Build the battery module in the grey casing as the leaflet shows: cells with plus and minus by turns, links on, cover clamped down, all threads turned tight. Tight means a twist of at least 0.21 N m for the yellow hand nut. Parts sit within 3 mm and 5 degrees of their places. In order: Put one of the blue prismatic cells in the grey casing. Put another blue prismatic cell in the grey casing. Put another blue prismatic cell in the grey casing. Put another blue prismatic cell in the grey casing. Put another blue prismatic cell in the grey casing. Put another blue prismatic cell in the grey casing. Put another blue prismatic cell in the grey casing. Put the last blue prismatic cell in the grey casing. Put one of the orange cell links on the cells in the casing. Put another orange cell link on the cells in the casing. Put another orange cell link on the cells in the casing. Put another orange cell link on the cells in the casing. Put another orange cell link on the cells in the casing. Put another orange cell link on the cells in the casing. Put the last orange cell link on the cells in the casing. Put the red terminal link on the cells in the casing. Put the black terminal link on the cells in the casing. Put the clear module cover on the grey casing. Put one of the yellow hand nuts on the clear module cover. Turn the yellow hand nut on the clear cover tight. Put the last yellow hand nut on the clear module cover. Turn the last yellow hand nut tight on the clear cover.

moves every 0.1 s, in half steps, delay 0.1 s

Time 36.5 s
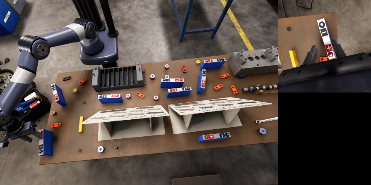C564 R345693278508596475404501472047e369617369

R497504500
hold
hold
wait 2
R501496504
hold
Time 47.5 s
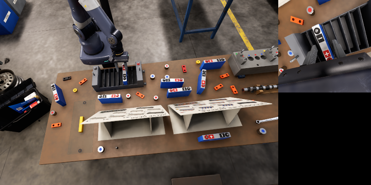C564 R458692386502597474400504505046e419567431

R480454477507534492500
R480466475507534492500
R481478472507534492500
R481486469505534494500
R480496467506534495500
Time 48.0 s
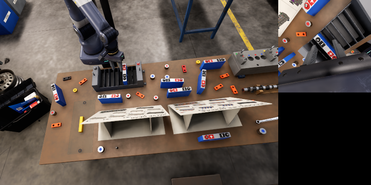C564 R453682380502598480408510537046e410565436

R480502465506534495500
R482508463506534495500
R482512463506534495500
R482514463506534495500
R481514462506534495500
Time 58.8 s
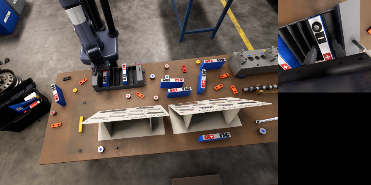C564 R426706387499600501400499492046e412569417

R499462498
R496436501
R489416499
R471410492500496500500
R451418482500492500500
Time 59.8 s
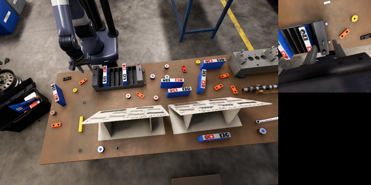C564 R406679379500600500402500482046e400564441

R398518462500486500500
R401518463500486503500
R398518462500486503500
R398518462498486501500
R399520464498486501500
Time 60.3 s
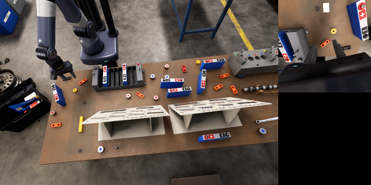C564 R376684367500600501405501468046e394566427

R399520464498486501500
R402522464500486500500
R405526465501488502500
R416530469500488503500
R439532479
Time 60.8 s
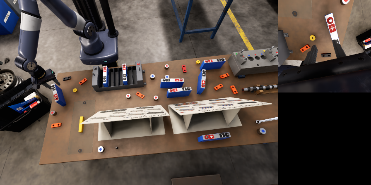C564 R350690358501600501410501456046e381572413

R467530490498496501500
R486520495
hold
hold
hold
hold
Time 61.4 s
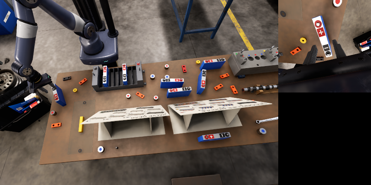C564 R343695355500600500412500453046e374576407

hold
R503500500
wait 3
R501510502
R501522502
R501532502
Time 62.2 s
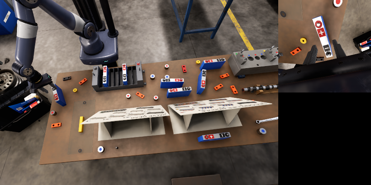C564 R344696355500600500412500453046e374577406

R501538502
R501532502
R501520502
R500508500500500500500
hold
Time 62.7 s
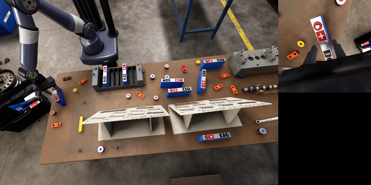C564 R344705355500600500412500453046e372580402

hold
hold
R501500502500500500460
R501500502500500500460
R500500500500500500460
R498498501500500500465
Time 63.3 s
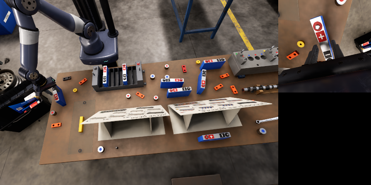C564 R344705355500600500412500453035e372580401

hold
hold
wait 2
R504484502500498500500
R508466504500494500500
R526448508500486500500
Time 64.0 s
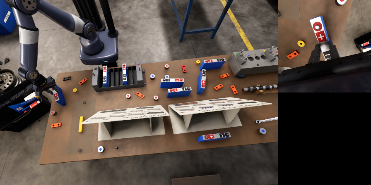C564 R344704355500600501412501452026e372580402

R543434513500476500500
R556436517500468500500
R562446518498464501500
R563454520500462500500
R562456518500462500500
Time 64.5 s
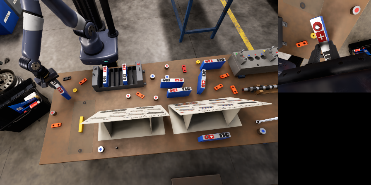C564 R358689359500600500428500430026e382572413

R563458520499462498500
R563458520499464498500
R562456518500464500500
R563456517500464500500
R563456517500462500500
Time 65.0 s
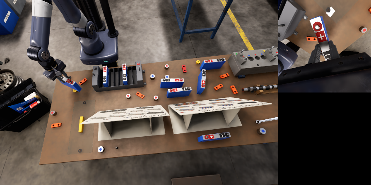C564 R375678364500600500458500409026e392566426

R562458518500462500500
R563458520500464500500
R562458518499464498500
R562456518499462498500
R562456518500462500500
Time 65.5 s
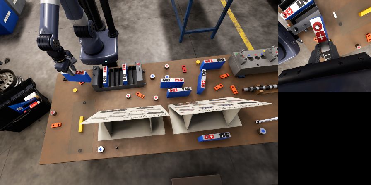C564 R391669369500600500489500401026e398564439

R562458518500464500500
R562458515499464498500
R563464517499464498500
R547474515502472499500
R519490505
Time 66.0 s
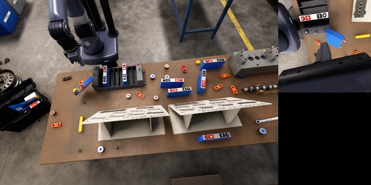C564 R410657374500600500527500404000e399563450

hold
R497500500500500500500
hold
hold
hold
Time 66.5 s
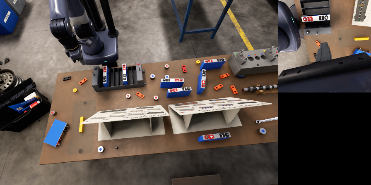C564 R411656374500600500530500405000e398564451

hold
hold
R487508487497508500540
R475518471494520499540
R461530452490532500540
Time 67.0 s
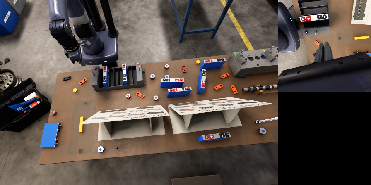C564 R410657372500600499525499403008e399563450

R447538437487544500540
R438544429486550498540
R436548423485552497540
R435548422485552497540
R433548423484554495540
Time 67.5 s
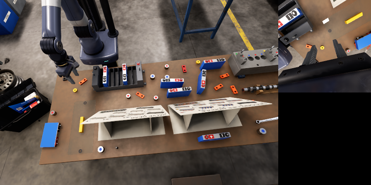C564 R395669354499599487482488402053e399564435

R434546424482554493540
R436548423481552492540
R436548423483552491534
R433548423483552488500
R436546423482550486500
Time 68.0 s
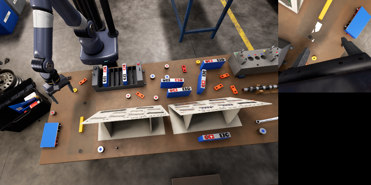C564 R377683333497596474437478426098e392570414

R436546423482552486500
R436546423483550485500
R436546423482548483500
R434546424481550482500
R435548426481548479500
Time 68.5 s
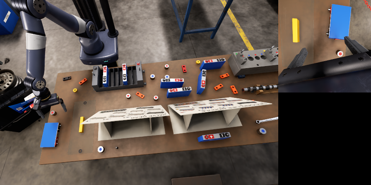C564 R361695314496592462409480463110e382582395

R442550431483544481500
R450550438484538482500
R465544458487526487500
R480536477492516493500
R494518492
